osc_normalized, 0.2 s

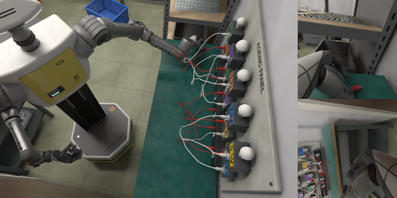R 264 -158 868, 14 94 31, 70 13 -70, 10, tips 17 32 122, 18 70 123, 7 47 80, -11 43 71. L 259 905 837, 44 51 -74, 76 -65 0, 11, tips 17 -32 122, 18 -69 124, 7 -47 80, -11 -43 71. Base. Camera 693 -6 1868, -34 29 -90, 69 72 -2

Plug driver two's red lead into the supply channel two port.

[0.000, 0.000, 0.000, 0.000, 0.000, 0.000, 0.80, 0.000, 0.000, 0.000, 0.000, 0.000, 0.000, 0.000, 0.000, 0.000, 0.000, 0.000, 0.000, 0.067, 0.072, -0.066, -0.001, -0.001, 0.023, 0.80, 0.000, 0.000, 0.000, 0.000, 0.000, 0.000, 0.000, 0.000, 0.000, 0.000, 0.000, 0.000, 0.000, 0.000, 0.000]
